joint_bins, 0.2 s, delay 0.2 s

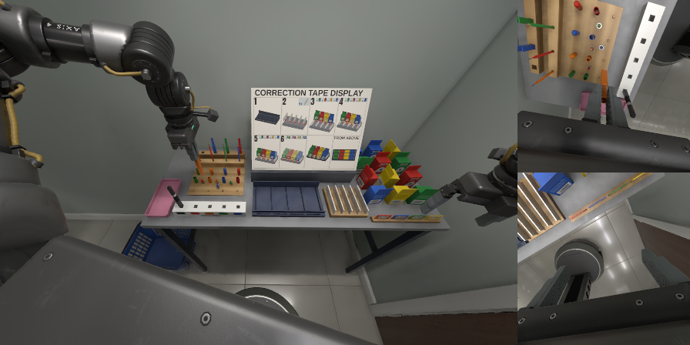R joints -39 135 32 120 -59 21 153, 445 -385 211, 0 0 -100, 0 -100 0, 110. L joints 127 45 -122 120 -74 18 85, 458 331 213, 1 1 -100, -97 -26 -1, 9. Torso joints 755. Camera 124 21 597, 63 18 -76, 27 -96 0

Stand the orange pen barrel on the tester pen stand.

128 128 128 128 128 128 128 255 116 123 130 149 134 110 154 0 128
